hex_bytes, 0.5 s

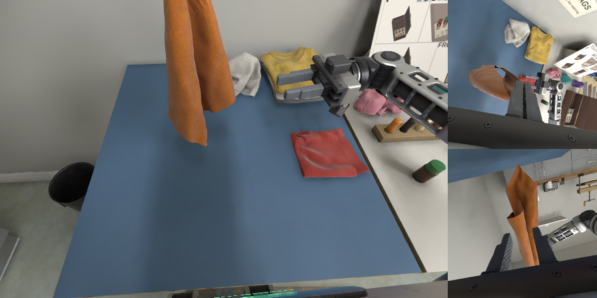R 127 291 359, -98 5 -19, 19 0 -98, 34. L -50 26 341, 34 85 40, 89 -43 16, 2. Base. Head -5 55. Camera 546, 0 82 57, 100 0 0

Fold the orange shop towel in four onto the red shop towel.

83C7A49B38745217F8B7C84088A6D9800800800FFF800800800800800
